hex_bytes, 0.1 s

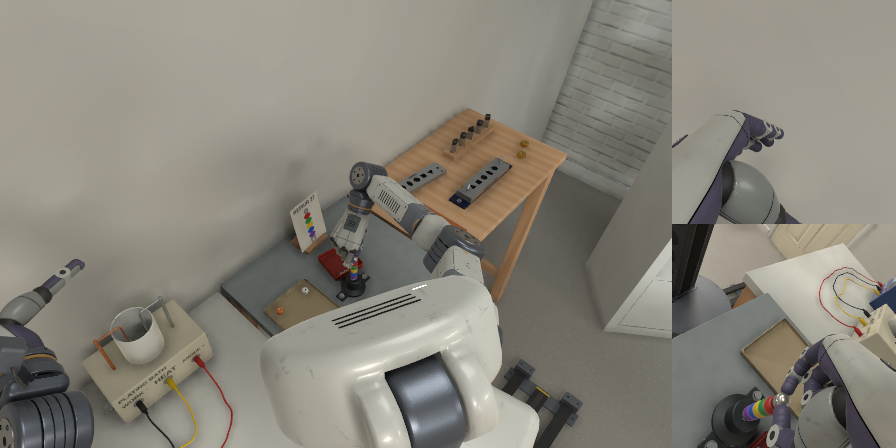R 45 981 800, 0 100 0, -45 0 -89, 4, tips 17 33 107, 18 58 108, 7 45 63, -10 43 56, -22 42 51. L -387 477 387, 3 3 100, 99 16 -3, 96, tips 15 12 123, 21 -106 124, 4 -106 125, -13 -107 122, -28 -104 102. Base. Camera 1098, 0 73 69, 100 0 0

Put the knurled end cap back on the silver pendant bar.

7F77F680F8027FDA1CFFF800800800800800800800800800800800800800800800800800800800800800000800800800800800800800800800800800800800800800800800800
